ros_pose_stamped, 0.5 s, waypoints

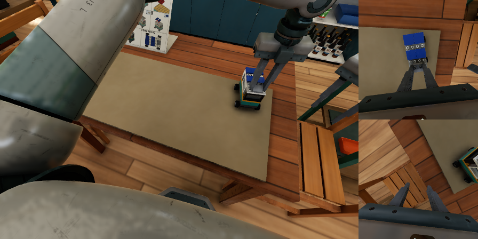R 532 -361 115, 1 0 -100, 71 70 0, 60. L 570 -142 134, 0 0 -100, 10 -100 0, 30. Base. Camera 121 17 515, 53 15 -84, 27 -96 0
right_pose: {position: {x: 0.5319, y: -0.3611, z: 0.1147}, orientation: {x: 0.385, y: 0.923, z: 0.001, w: 0.003}}
right_gripper: {position: 0.0600}
left_pose: {position: {x: 0.5695, y: -0.1421, z: 0.1339}, orientation: {x: 0.999, y: 0.048, z: 0.001, w: 0.000}}
left_gripper: {position: 0.0305}
base: {forward: 0.0000, left: 0.0000, turn_left: 0.000}

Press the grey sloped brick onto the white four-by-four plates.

right_pose: {position: {x: 0.5323, y: -0.3611, z: 0.1143}, orientation: {x: 0.385, y: 0.923, z: 0.000, w: 0.002}}
left_pose: {position: {x: 0.5695, y: -0.1421, z: 0.1319}, orientation: {x: 0.999, y: 0.047, z: 0.000, w: -0.001}}
left_gripper: {position: 0.0000}
base: {forward: -0.0001, left: -0.0001, turn_left: 0.000}
